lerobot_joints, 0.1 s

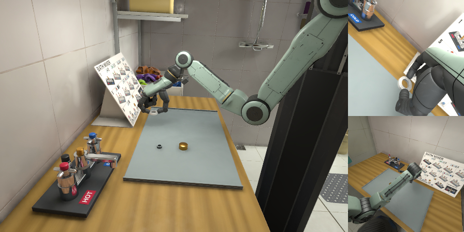R joints 73 16 105 20 -89 -29, 323 -506 74, 0 -2 -100, 78 -62 2, 16, tips 22 32 129, 23 80 130, 8 54 77, -13 52 68. Torso joints 640. Base. Camera 896 143 456, -67 -62 -41, -69 72 5
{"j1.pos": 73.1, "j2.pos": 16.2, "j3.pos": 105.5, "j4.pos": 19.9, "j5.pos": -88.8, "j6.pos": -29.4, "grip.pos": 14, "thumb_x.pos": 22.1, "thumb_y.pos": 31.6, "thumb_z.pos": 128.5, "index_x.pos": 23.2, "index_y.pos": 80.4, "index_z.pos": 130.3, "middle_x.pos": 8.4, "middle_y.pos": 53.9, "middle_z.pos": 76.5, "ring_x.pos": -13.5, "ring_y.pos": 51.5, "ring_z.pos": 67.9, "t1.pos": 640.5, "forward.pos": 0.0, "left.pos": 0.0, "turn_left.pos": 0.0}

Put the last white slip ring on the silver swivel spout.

{"j1.pos": 68.0, "j2.pos": 17.8, "j3.pos": 104.8, "j4.pos": 20.1, "j5.pos": -89.1, "j6.pos": -28.3, "grip.pos": 1, "thumb_x.pos": 22.2, "thumb_y.pos": 34.6, "thumb_z.pos": 127.6, "index_x.pos": 23.1, "index_y.pos": 76.4, "index_z.pos": 129.4, "middle_x.pos": 8.4, "middle_y.pos": 53.9, "middle_z.pos": 76.7, "ring_x.pos": -13.4, "ring_y.pos": 51.2, "ring_z.pos": 68.1, "t1.pos": 640.5, "forward.pos": 0.1, "left.pos": 0.0, "turn_left.pos": 0.0}
